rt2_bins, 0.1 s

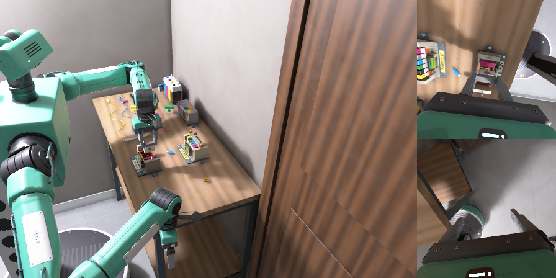R 440 -406 31, 0 0 -100, 0 -100 0, 110. L 442 61 124, 0 0 -100, -98 -17 0, 45. Base. Camera 353 -1123 961, 23 79 -57, 97 -26 3

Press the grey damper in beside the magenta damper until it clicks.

0 128 128 128 128 128 128 0 128 128 119 129 128 128 174 128 128 128
